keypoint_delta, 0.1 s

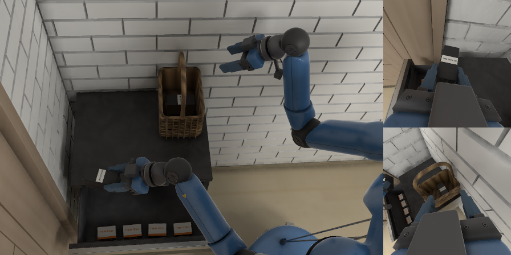R 179 1003 819, -69 68 26, 35 0 94, 65. L -157 1185 498, -86 51 9, 11 1 99, 47. Camera 2045, 6 87 50, 100 -7 0

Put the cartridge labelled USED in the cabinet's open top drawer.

R500500500 L503546486491500465505501489
